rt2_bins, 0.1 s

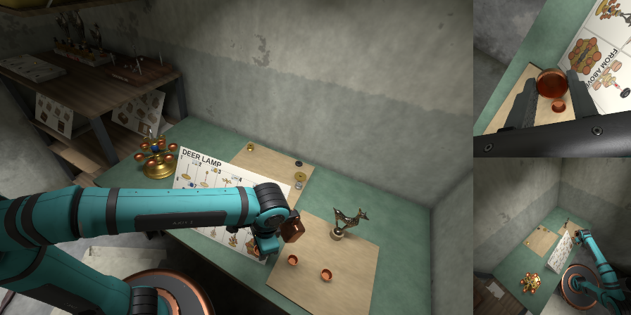R 249 -380 146, 0 0 -100, 87 50 0, 35. Camera -76 -372 805, 72 16 -67, 24 -97 2

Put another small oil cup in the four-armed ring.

0 133 143 138 128 128 128 199
